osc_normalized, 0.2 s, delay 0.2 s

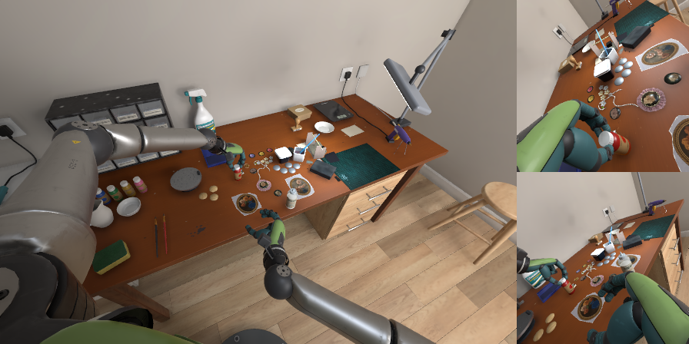R 430 181 107, 30 84 -46, 94 -34 0, 52, tips 15 13 124, 24 80 125, 6 80 125, -10 40 66, -21 39 59. L 644 379 77, 0 1 -100, -94 35 0, 17, tips 15 -32 124, 24 -64 125, 6 -64 125, -10 -43 56, -22 -41 51. Camera 122 33 702, 62 29 -73, 42 -91 0

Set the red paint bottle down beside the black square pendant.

[0.000, 0.000, 0.000, 0.000, 0.000, 0.000, -0.09, 0.000, 0.000, 0.000, 0.000, 0.000, 0.000, 0.000, 0.000, 0.000, 0.000, 0.000, 0.000, 0.000, 0.000, 0.000, 0.000, 0.000, 0.000, 0.000, 0.000, 0.000, 0.54, -0.001, 0.014, 0.002, -0.001, -0.017, 0.000, 0.000, -0.011, 0.000, 0.000, 0.000, 0.000, 0.000, 0.000, 0.000]
